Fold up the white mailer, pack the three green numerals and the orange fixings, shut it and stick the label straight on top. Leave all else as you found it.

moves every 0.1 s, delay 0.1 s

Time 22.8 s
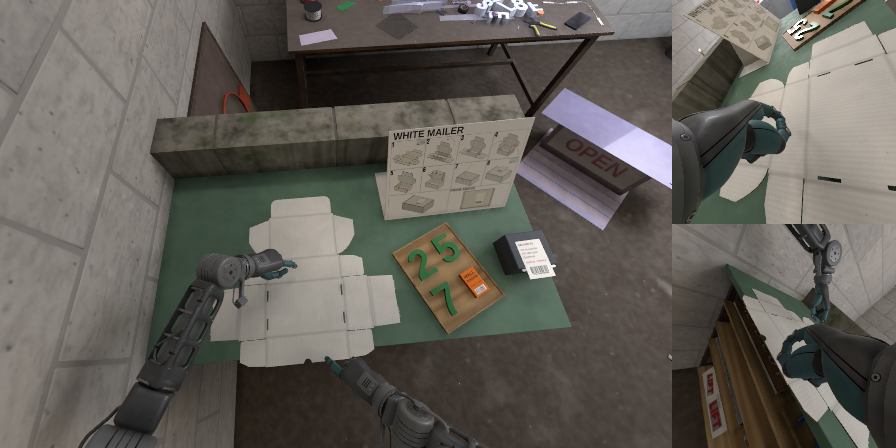C566 R505713237481597516427475564000t533578594i528609621m506540564r490538559e603630178 L455709304493600495418491444000t533422594i529390621m506460564r490462559e412643212 E495566

R495531495e476507489 L508514504
R499529499500499500500e479507493 L503514501500501500500
R500517501e488505497 L501508500
Re497501500
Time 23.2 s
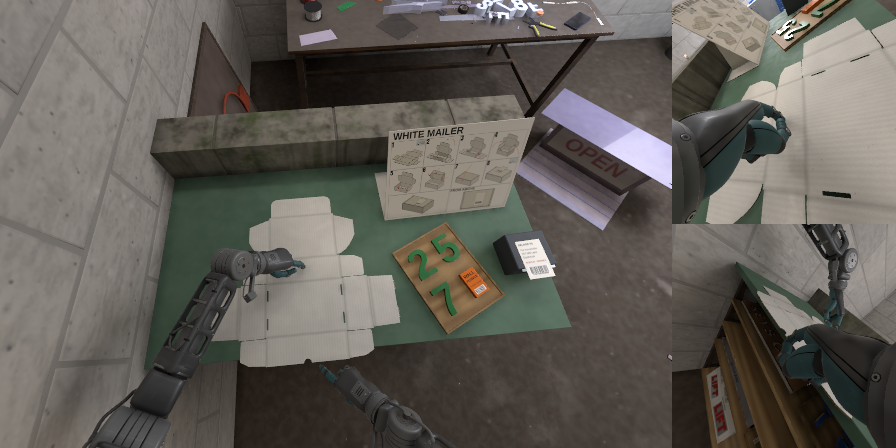C566 R503724234480597517427474563000t533578594i528609621m506540564r490538559e595632174 L458714305492600494415490448000t533422594i529390621m506460564r490462559e415643215 E495566

hold
R501500500
hold
L500503500
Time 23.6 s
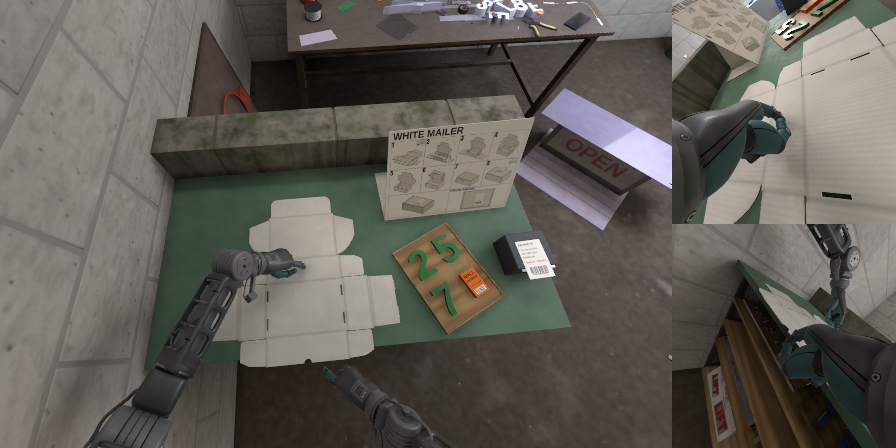C566 R503725235480597517427474563000t533578594i528609621m506540564r490538559e594633174 L458715305492600494415490448000t533422594i529390621m506460564r490462559e415644215 E495566

L500508500
L500512500
L498514498
L498515496i498500500
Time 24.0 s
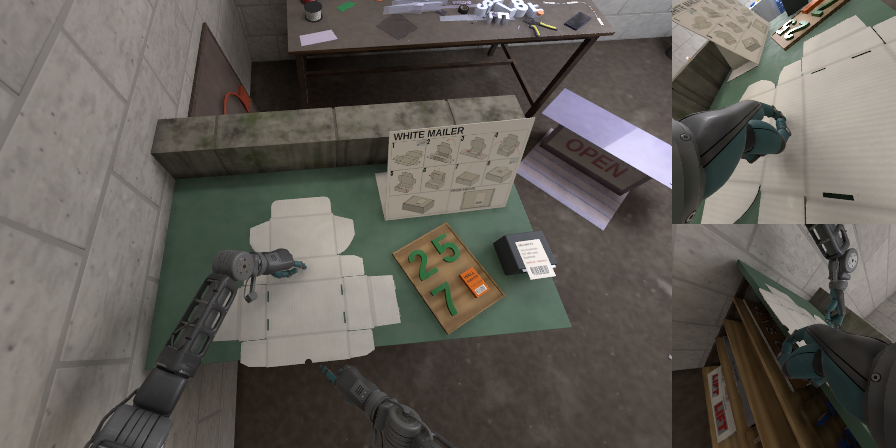C566 R503725235480597517427474563000t533578594i528609621m506540564r490538559e594633174 L458716306495600496415493448000t533422594i531390621m506460564r490462559e415644215 E495566

L499512494
L499510494i496502501
L499509495
L499509496i497504502
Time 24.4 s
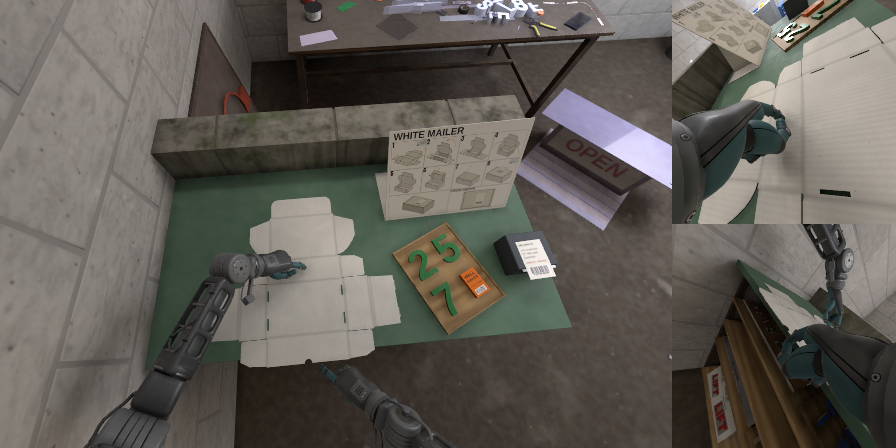C566 R503726235480597517427474563000t533578594i528609621m506540564r490538559e595633174 L457717305496600496415495448000t533422594i530387620m506460564r490462559e415644214 E495566

hold
Li497506502
Li497507503
hold
R501500500
R501500503 L499510497i497508503
R500500505 Li497509504
R500500505 Li497510504
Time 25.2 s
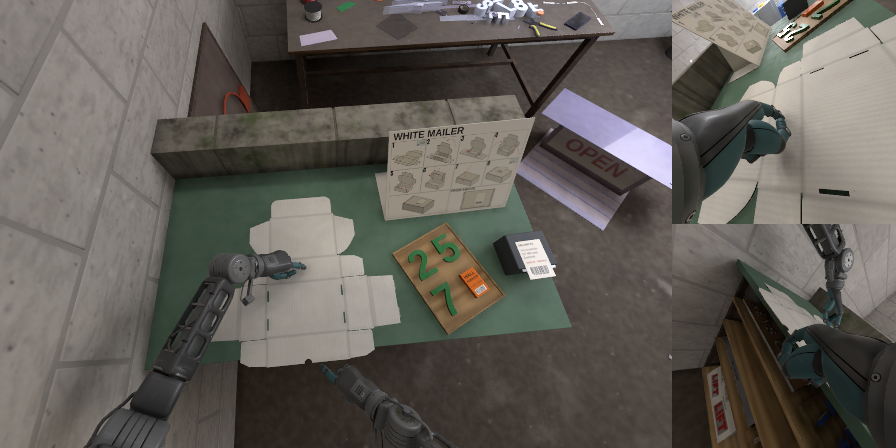C566 R503725236480597517427474563000t533578594i528609621m506540564r490538559e595633175 L457717305497600496415495448000t533422594i529387620m506460564r490462559e414644214 E495566

R500500504 L499511496i497510504
R501500505
R500500506
R501500499 Li497510504
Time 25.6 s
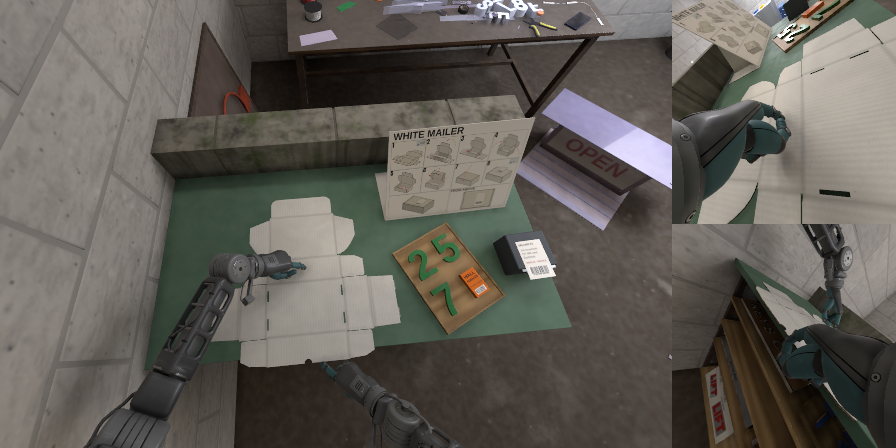C566 R503726237480597517427474563000t533578594i529608622m506540564r490538559e596634178 L457717305497600497415496448000t533422594i529387621m506460564r490462559e414644214 E495566

Ri499502499 Li497511504
Ri499503499 Li497512504
Ri500501500
hold
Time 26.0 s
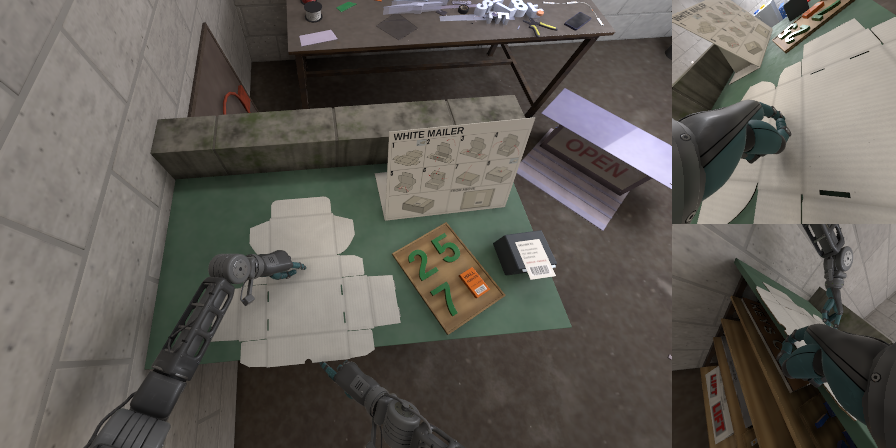C566 R503726237480597517426474563000t533578594i529609621m506540564r490538559e595634177 L458717305497600497415496448000t533422594i529388621m506460564r490462559e415644214 E495566

L498511496i497512503
R501499499i499501500 Li497511503
R501497500501500501500 Li497512503
R501496501
R500493501501500501500
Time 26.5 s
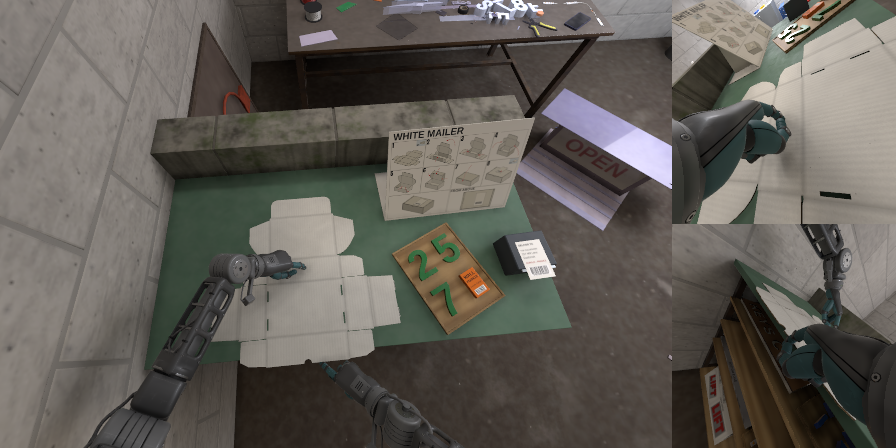C566 R503725237479596518427473562000t533578594i529610622m506540564r490538559e595634176 L458717305497600497415496448000t533422594i529389620m506460564r490462559e415644214 E495566

R500489502 Li497513504
R500483503i499502499
R500476505 L497512496
R500467508500501500500 Li497514504
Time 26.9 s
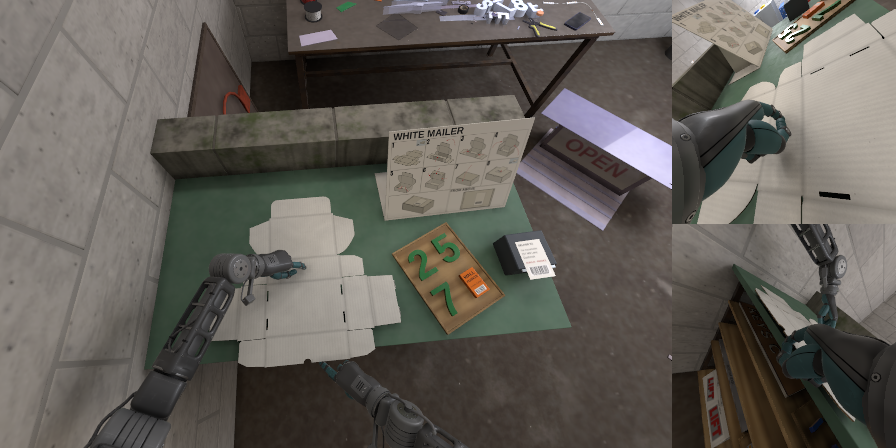C566 R503718238479596518426472562000t533578594i530608622m506540564r490538559e600632178 L458717305497600497415496448000t533422594i529389620m506460564r490462559e415644214 E495566

R500460511i498504498 Li497514505
R499455516i498505498
R499454521i497505498
R498455527i497506498 Li497515505
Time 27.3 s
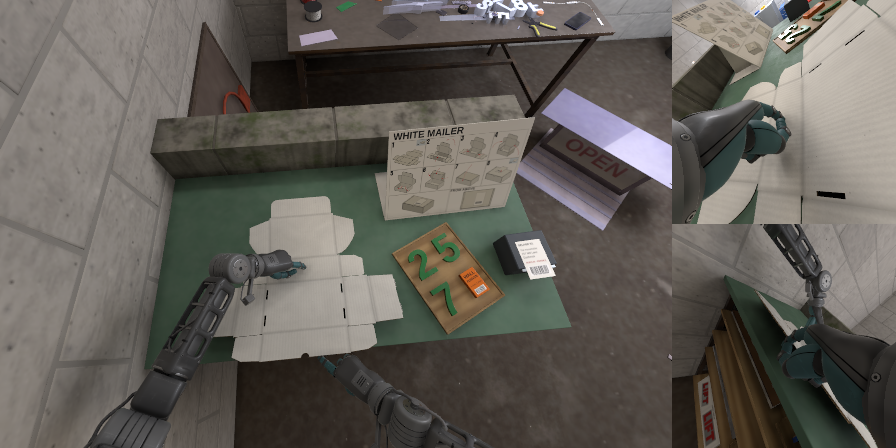C566 R502700244479596518426472562000t533578594i530608622m506540564r490538559e610630186 L458717305498600497415496448000t533422594i529389621m506460564r490462559e415644214 E495566

R498457531
R497460534e510503536
R498464536e506505538 Li496514504
R498469536e502505535
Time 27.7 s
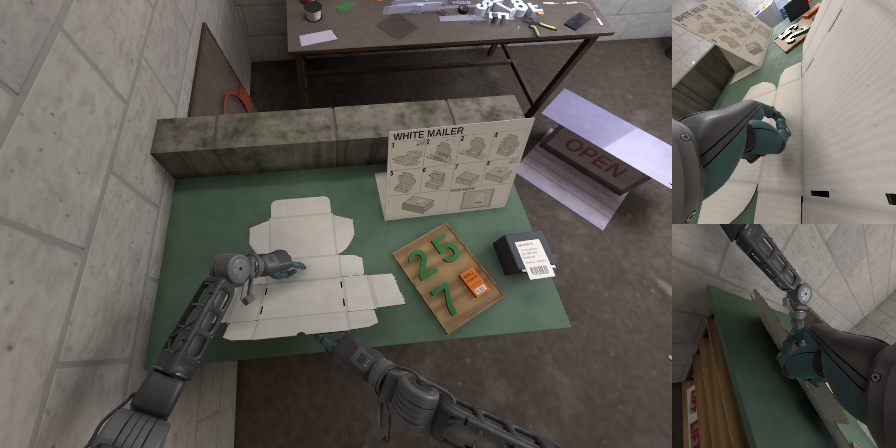C566 R501684257478596519427471562000t533578594i529612621m506540564r490538559e614631200 L458717305498600497415496448000t533422594i529390622m506460564r490462559e415644214 E495566

R498476532e499505529
R498486521i498500500e498503519
R500497505i498499500
R502511483
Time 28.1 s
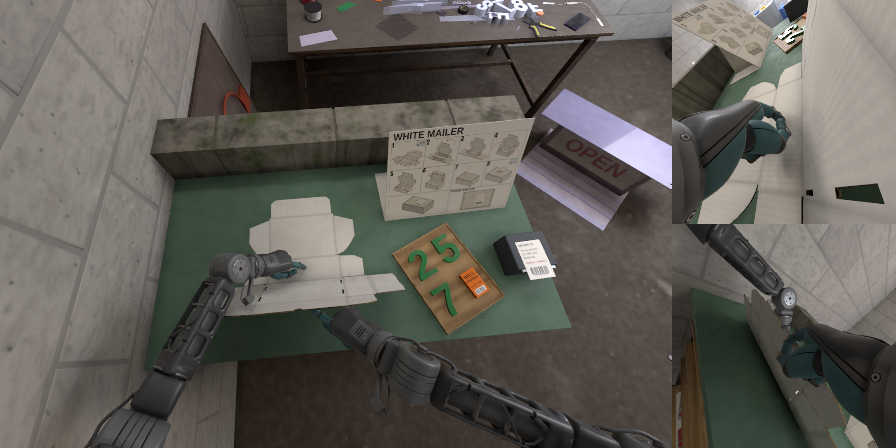C566 R500677265479596518427472562000t533578594i528612620m506540564r490538559e614632208 L458717305498600497415496448000t533422594i529390621m506460564r490462559e415644214 E495566

R503523467i499499500
R503532460i500499501
R503536463i500499501 Li497514503
R503539466i501499500
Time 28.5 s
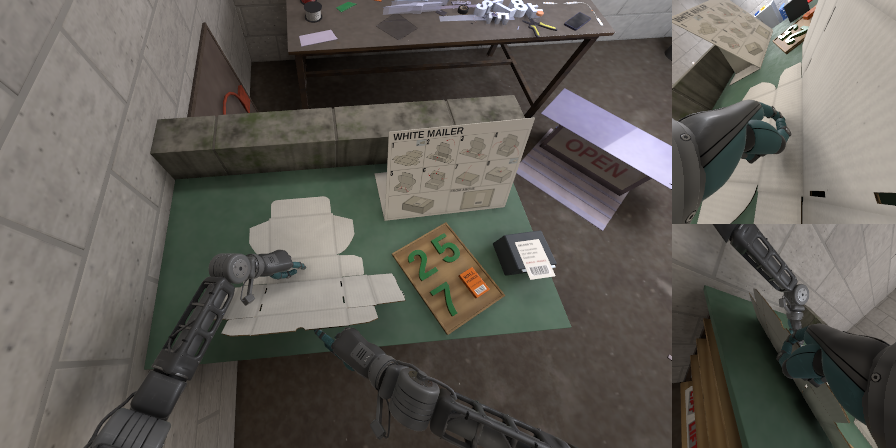C566 R502689252479596518427472562000t533578594i528610621m506540564r490538559e613630195 L458717305498600497415497448000t533422594i529390621m506460564r490462559e415644214 E495566

R503540469
R502538474
R502531477 Li497515504
R502517474 Li497516504
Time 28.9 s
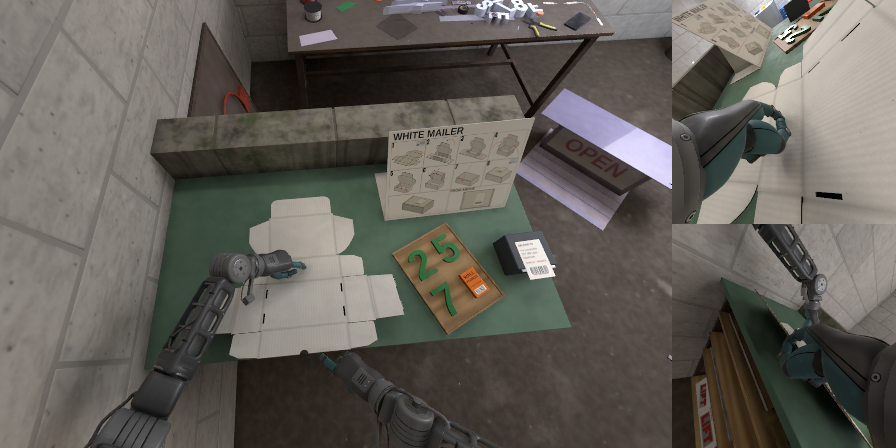C566 R503704241479596518427472562000t533578594i528610621m506540564r490538559e608630183 L458717305498600497415496448000t533422594i529390621m506460564r490462559e415644214 E495566

R502505473
R502500482 Li496516505
Li497515505
R500500500 Li497516505
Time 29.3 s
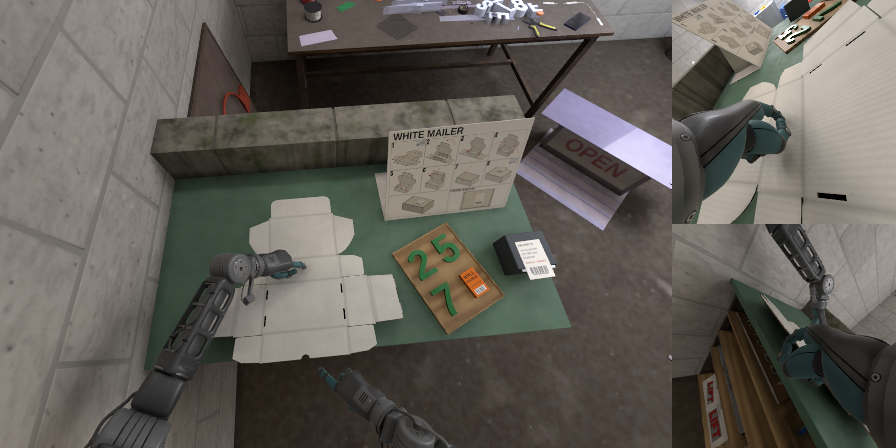C566 R504705234479596518427472562000t533578594i528610621m506540564r490538559e606627175 L458717305498600497415496448000t533422594i529390621m506460564r490462559e415644214 E495566

Li497515504
hold
Li496515504
R500500498
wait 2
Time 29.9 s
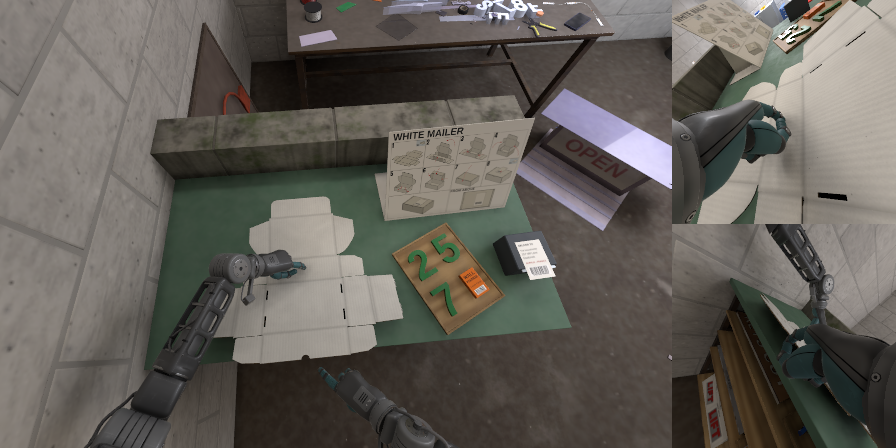C566 R503705234479596518427472562000t533578594i528610621m506540564r490538559e606627175 L458717305498600497415497448000t533422594i529390621m506460564r490462559e415644214 E495566

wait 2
L496512495e515505498
Le526508495
Le531509494
R500501499 Le531507496
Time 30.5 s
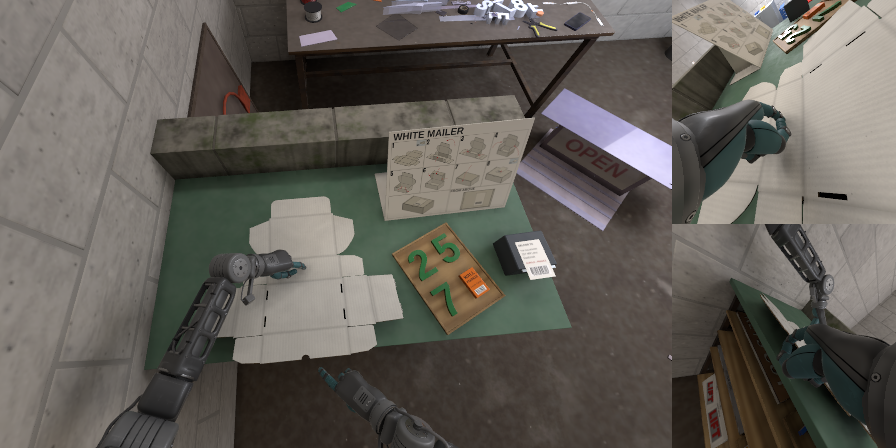C566 R504705234479596518427472562000t533578594i528610621m506540564r490538559e606627175 L458717305498600497415497448000t533422594i529390621m506460564r490462559e422646212 E495566

Re502501504 Le530506497
hold
hold
hold
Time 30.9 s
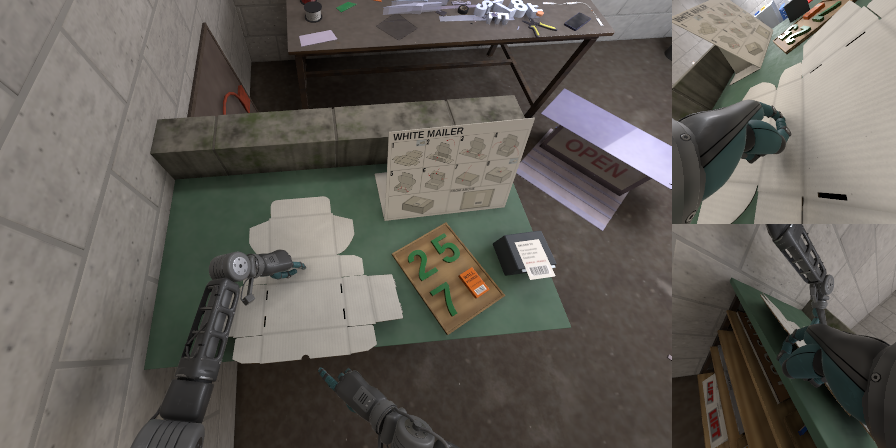C566 R504706234479596518427472562000t533578594i528610621m506540564r490538559e606627176 L458717305498600497415497448000t533422594i529391621m506460564r490462559e429648211 E495566

hold
hold
R500481499499500500500 L496494493497499508500e488498497
R501464502 L497477490497497508500e473496493
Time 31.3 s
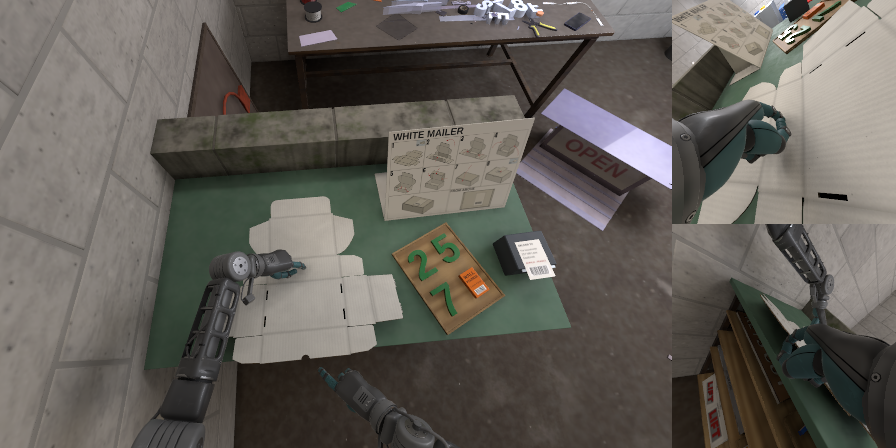C566 R504703234479596518427472563000t533578594i528610621m506540564r490538559e608627177 L458716305496600496415494448000t533422594i527396623m506460564r490462559e428648210 E495566

R503462511498502499500 L498472483500495505500i499511503e475496479
R505473522497503497500 L498478476504493499500i502492498
R507484533495505496500 L497490465507490494500i503490498
R509491542495506496500 L496498460509488491500i502490497
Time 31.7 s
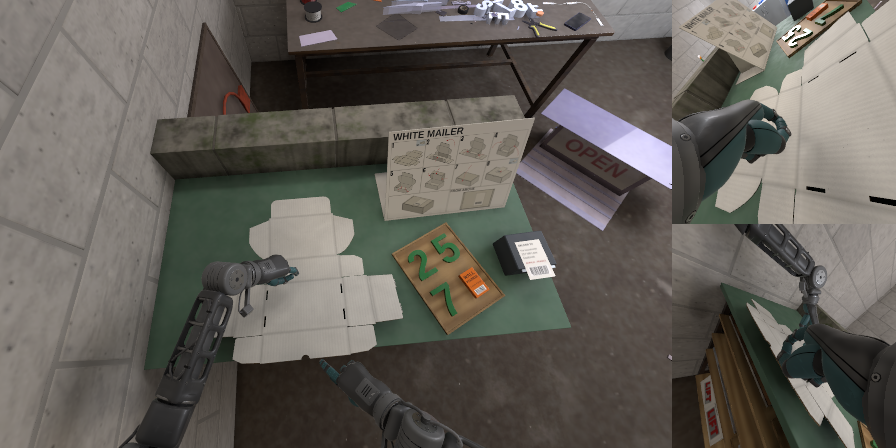C566 R506691242483597514429478567000t533578594i528610621m506540564r490538559e614627186 L457707295496600500421497439000t533422594i527397624m506460564r490462559e420646196 E495566

R510495549494507495500 L495501457510488490500i502493497
R511497550494507495500 L495502456511488490500i501495498
R510497551494507495500 L494503456511488490500
R510497550495507495500 L495504457511488491500e500476445
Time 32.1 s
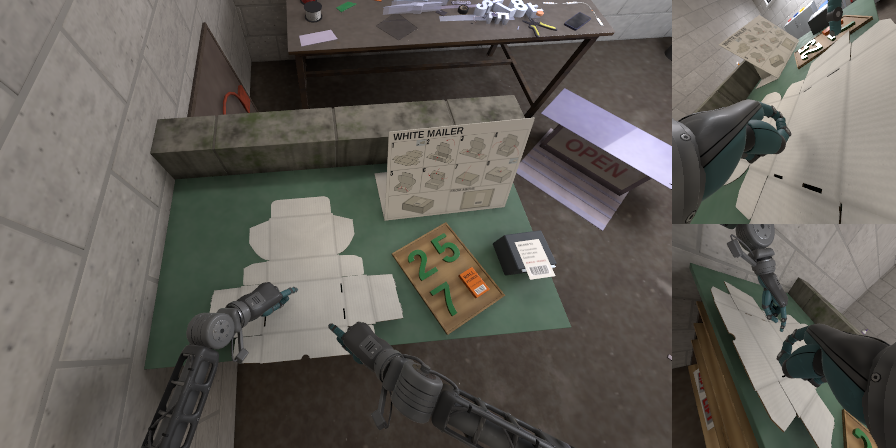C566 R510689261490599507435488575000t533578594i528610621m506540564r490538559e612632200 L456707278509598516433518428000t533422594i529390621m506460564r490462559e420640170 E495566

R511496550495507494500 L495508464509489492500e497478458
R511496550494507494500 L496513471507491493500e490482474
R511496551494507495500 L496520482505495496500
R510496551495507495500 L497524490502497498500
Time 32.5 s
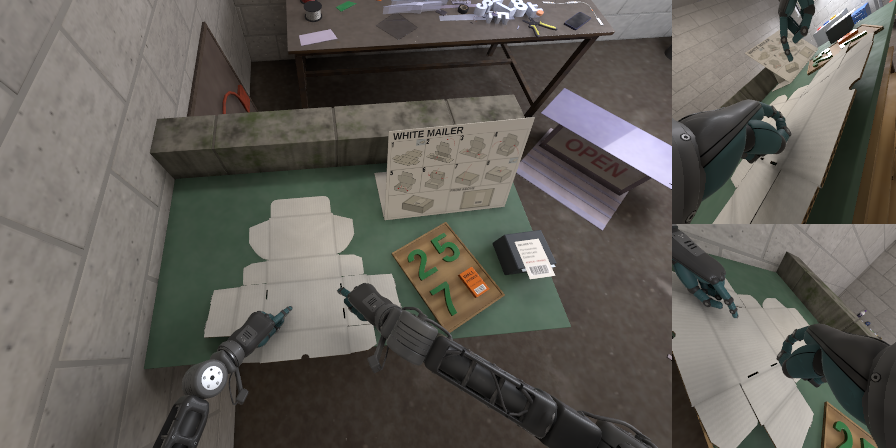C566 R514687282498600499442500581000t533578594i528610621m506540564r490538559e607636214 L454712266515595528445532423000t533422594i529390621m506460564r490462559e416632158 E495566

R511497551495507495500 L499526496
R510497547495507495500 L499524498
R506497530497504497500 L498515500
R502499511 L499506499
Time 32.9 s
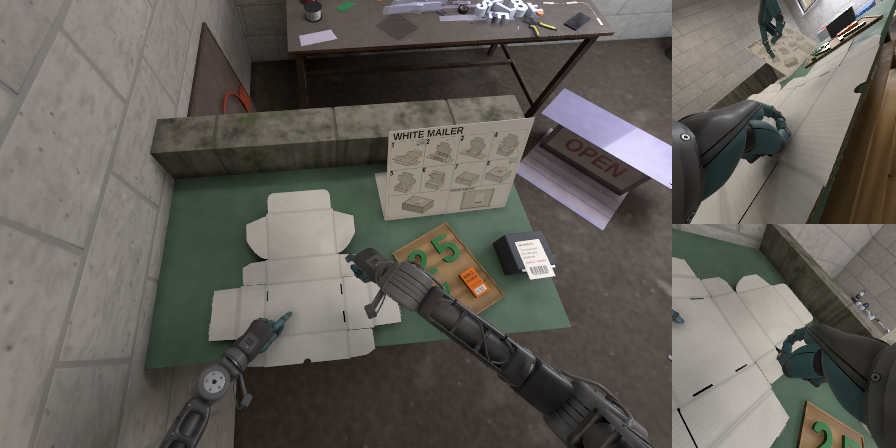C566 R518686300504600492449509586000t533578594i528610621m506540564r490538559e601638227 L454721265516595528446532422000t533422594i529390621m506460564r490462559e413634162 E495566

hold
R501501499500500500500
R500500500
hold
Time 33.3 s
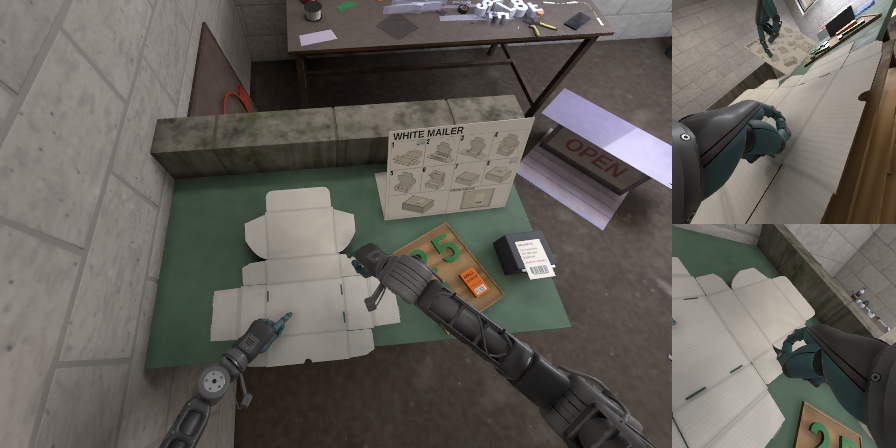C566 R519686300504600492449509586000t533578594i528610621m506540564r490538559e601638227 L454721265516595528446532422000t533422594i529390621m506460564r490462559e413634162 E495566

hold
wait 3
L500503500
R500500501 L500509500
L500512500
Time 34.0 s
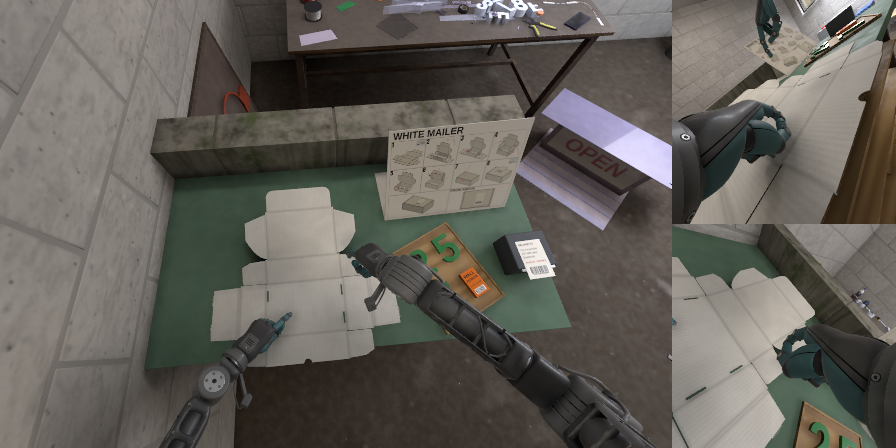C566 R518686299504600492449509586000t533578594i528610621m506540564r490538559e601638227 L454721265516595528446532422000t533422594i529390621m506460564r490462559e413634162 E495566

L500513499
hold
L500507498
L499506497
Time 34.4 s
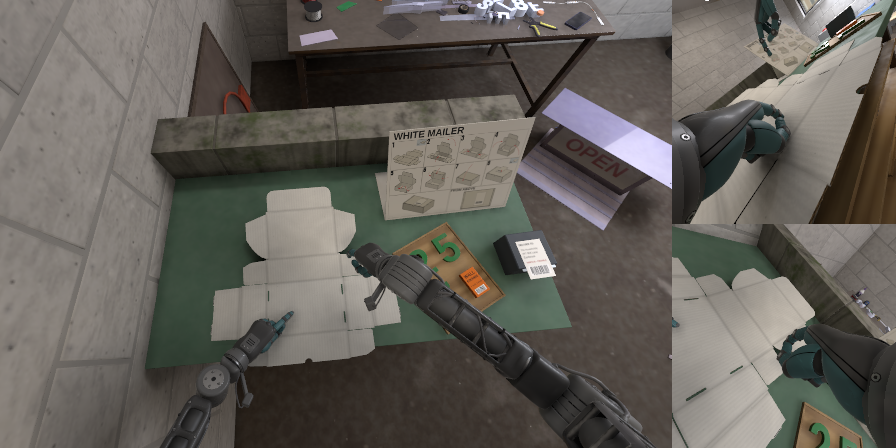C566 R518686300504600492449509586000t533578594i528610621m506540564r490538559e601638227 L454724265517594530446534423000t533421593i529385619m506460564r490462559e415635163 E495566

L499507497t500502502i499506503
Lt500502503i499507503
Li499508503
Lt500503503i499509504
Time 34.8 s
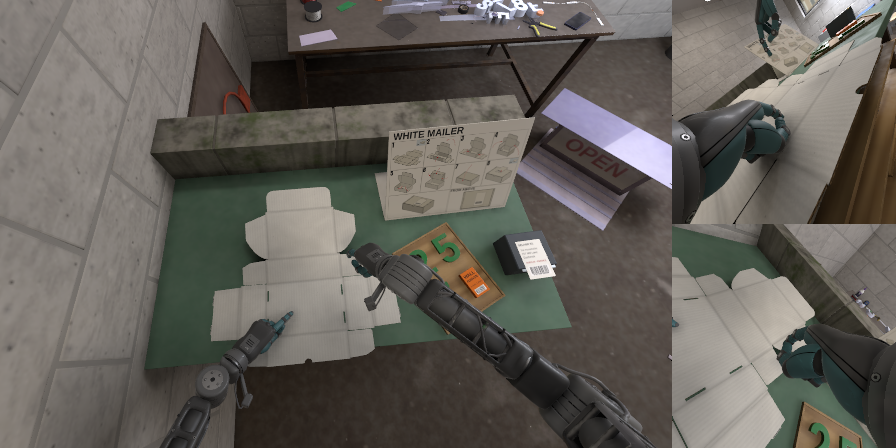C566 R518686300504600492449509586000t533578594i528610621m506540564r490538559e601638227 L454724265518594530447534423000t533421593i529385619m506460564r490462559e415635162 E495566

Lt500503503i499509504
Li499510504
R497502511499504500500 Li499511504
R491505532498509499500 L499508497t500503503i499512504
R486507549497514498500 Lt500503503i499513505
R485508555496515498500 Lt500503503i499514505
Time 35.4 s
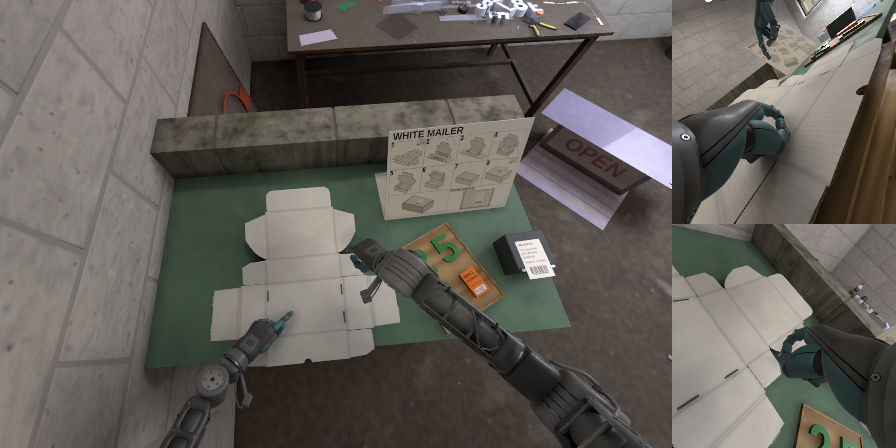C566 R516688308504599490456511589000t533578594i528610621m506540564r490538559e592641234 L454723265518594530447535423000t533422594i529386620m506460564r490462559e415635162 E495566

R486509554496515498500e457499538
R486508554497515498500e458494539
R486508553497516498500e461487543 Li499515505
R486508554497516499500e462480546
